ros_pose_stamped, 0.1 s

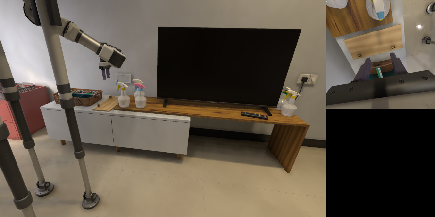R 681 -6 647, 1 1 -100, -100 -8 -1, 50. Base. Camera -436 -726 905, 90 21 -38, 23 -97 3
pose: {position: {x: 0.6812, y: -0.0055, z: 0.6465}, orientation: {x: -0.735, y: 0.678, z: 0.000, w: 0.005}}
gripper: {position: 0.0503}
base: {forward: 0.0000, left: 0.0000, turn_left: 0.000}

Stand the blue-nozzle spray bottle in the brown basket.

pose: {position: {x: 0.6767, y: -0.0578, z: 0.6645}, orientation: {x: -0.734, y: 0.679, z: 0.001, w: 0.003}}
